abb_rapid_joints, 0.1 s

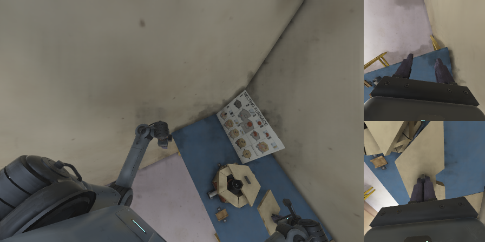R joints -4 -2 28 98 15 -93 84, 351 -440 191, 1 0 -100, 80 -61 0, 8. L joints -8 -9 20 103 -68 -96 -14, 341 251 192, 0 0 -100, 86 50 0, 57. Torso joints 727. Base. Camera 209 35 1018, 34 24 -91, 58 -81 0
T_ROB_R: MoveAbsJ [-4.3,-1.5,28.1,97.9,15.2,-93.2,84.0], vmax, fine, tool0;
T_ROB_R: g_MoveTo 7.7;
T_ROB_L: MoveAbsJ [-8.0,-8.9,20.4,102.9,-67.5,-95.7,-13.9], vmax, fine, tool0;
T_ROB_L: g_MoveTo 56.6;
Set_torso [727.1];
Set_base [0.0,0.0,0.0];

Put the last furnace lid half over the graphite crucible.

T_ROB_R: MoveAbsJ [-8.5,-0.3,19.8,107.2,17.1,-99.2,89.2], vmax, fine, tool0;
T_ROB_R: g_MoveTo 0.0;
T_ROB_L: MoveAbsJ [-8.1,-8.8,20.3,102.9,-67.5,-95.7,-13.9], vmax, fine, tool0;
